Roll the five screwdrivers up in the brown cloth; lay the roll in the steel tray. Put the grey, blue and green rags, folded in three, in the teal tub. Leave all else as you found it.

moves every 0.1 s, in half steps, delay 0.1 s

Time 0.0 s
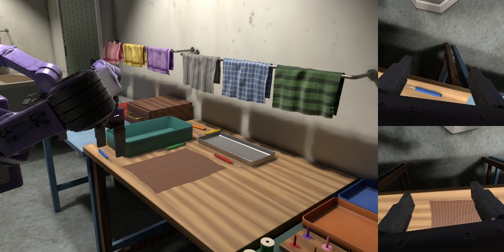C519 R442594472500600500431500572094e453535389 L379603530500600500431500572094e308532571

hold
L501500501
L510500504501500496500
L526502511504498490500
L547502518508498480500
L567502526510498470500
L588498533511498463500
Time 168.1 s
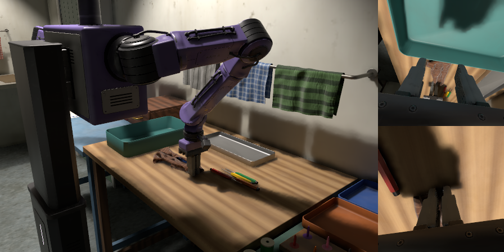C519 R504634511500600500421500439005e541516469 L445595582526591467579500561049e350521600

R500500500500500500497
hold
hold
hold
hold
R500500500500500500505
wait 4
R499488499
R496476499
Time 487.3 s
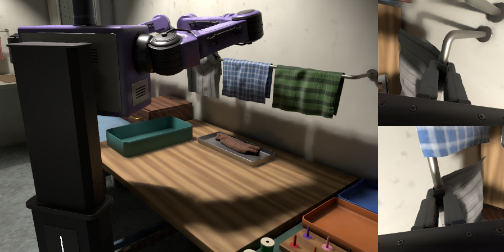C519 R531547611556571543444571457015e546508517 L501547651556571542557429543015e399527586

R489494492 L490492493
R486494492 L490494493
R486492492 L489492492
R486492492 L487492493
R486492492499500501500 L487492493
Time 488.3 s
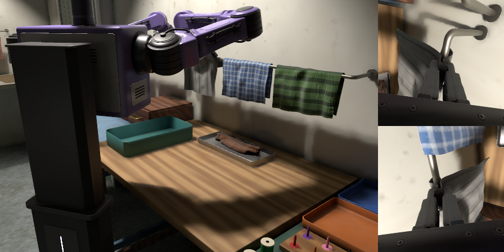C519 R528544609556571543444570457012e546506517 L498544649556571543556429543012e395527588

L499496499500500500497
hold
hold
R499498499
hold
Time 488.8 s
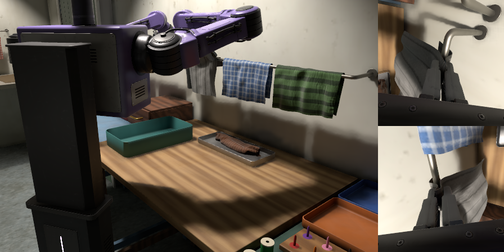C519 R527543609556571543444571457011e546506517 L497543648556571543556429543010e394527588

L500500500500500500496
L500500500500500500508
L500500500500500500497
L500500500500500500497
hold
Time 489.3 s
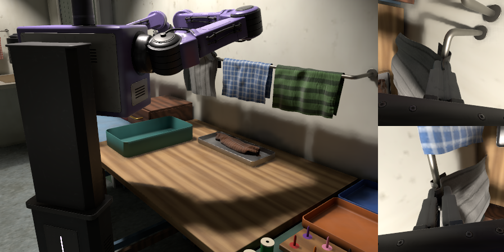C519 R528543608556571543444571457011e546506517 L497543648556571543556429543003e394527588

hold
hold
hold
hold
hold
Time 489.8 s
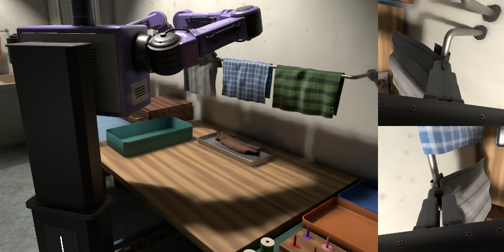C519 R528543608556571543444571457011e546506517 L497543648556571543556429543003e395527588

hold
hold
hold
hold
hold
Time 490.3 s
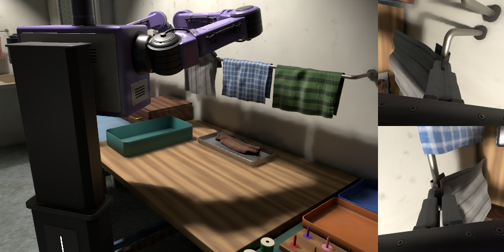C519 R527543608556571543444571457011e546506517 L497543648556571543556429543003e395527588

hold
hold
hold
hold
hold
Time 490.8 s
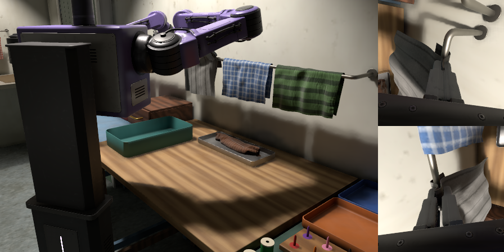C519 R527543608556571543444571457011e546506517 L497543648556571543556429543003e395527588

hold
hold
hold
hold
hold
R499494499499500501497 L497494497499500501500
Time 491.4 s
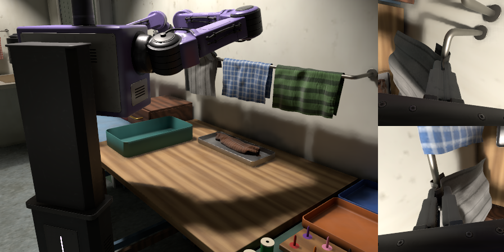C519 R527543608556571543444571457011e546506517 L497543648556571543556429543003e394527588

R496488496 L493486496e501496501
R491482494497500503497 L491482494497500503500e500494500
R489482492 L489480492e497494503
R487480490497500503500e499496501 L487482490499500504500e494494503
R486480489 L484482490
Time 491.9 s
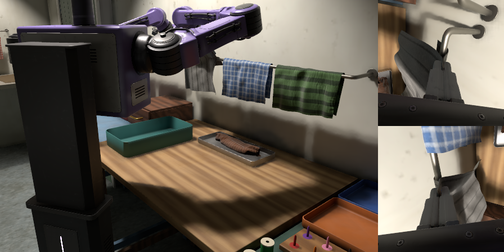C519 R526540607555572542443569456005e545504517 L496540647555572541558431544003e394526588

R484482487499500504500 L484482487499500504500
R483484486499500504506 L483482486497500503500
R479482485497500506500 L480482483496500504500
R476482482496500504500 L476482482496500504500
R472482480496500504500 L473482479494500506500
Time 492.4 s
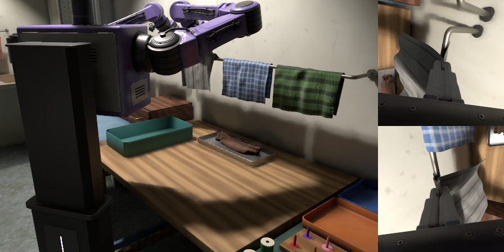C519 R522536604553575541440566455005e545502516 L492536644553575540560433545003e391524589

R472484478496502504500 L472484480
R480490483 L479490485497500503500
hold
R499500499499500501500
L503500500
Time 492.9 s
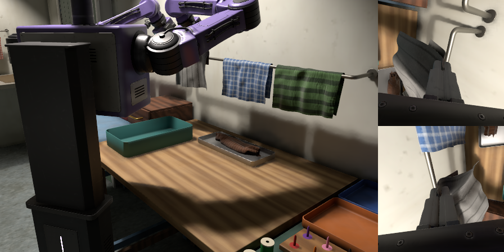C519 R518534601551577539439564454005e544499516 L487534641551577539561436546003e387523591

hold
hold
hold
hold
hold
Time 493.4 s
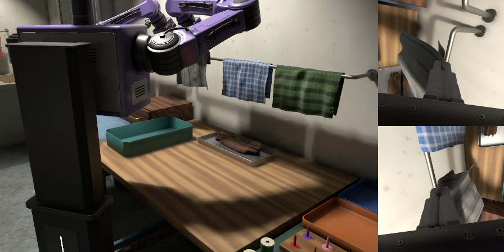C519 R518534601551577538438564454005e544499516 L488534641551577539561436546003e387523590

hold
hold
hold
hold
hold
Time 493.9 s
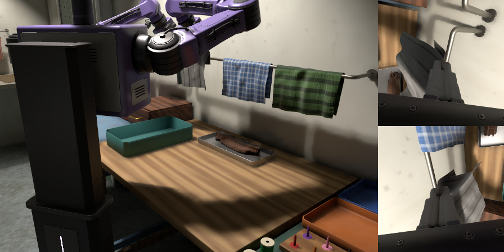C519 R518534601551577538438564454005e544499516 L488534641551577539561436546003e387523590

hold
hold
hold
hold
hold
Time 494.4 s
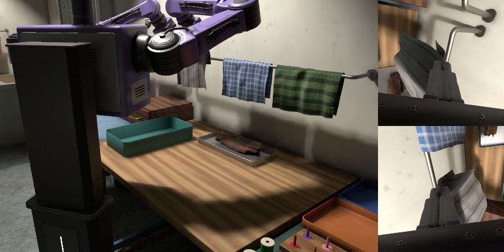C519 R518534601551577538438564454005e544499516 L488534641551577539561436546003e387523590

hold
hold
hold
hold
hold
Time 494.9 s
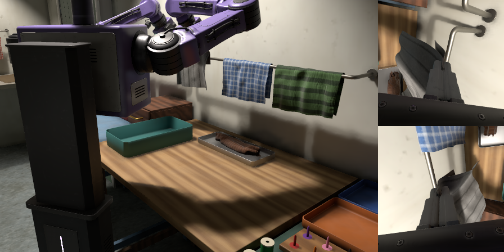C519 R518534601551577538438564454005e544499516 L488534641551577539561436546003e387523590

hold
hold
hold
hold
hold
hold
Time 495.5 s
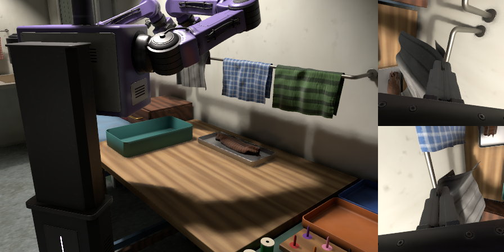C519 R518534601551577538438564454005e544499516 L488534641551577539561436546003e387523590

hold
hold
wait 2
R491502494496490504500 L479502485494490506500e490504501
R484506490490480507500 L457506469490482510500e477502506
R479508487486474511500 L445508459487476513500
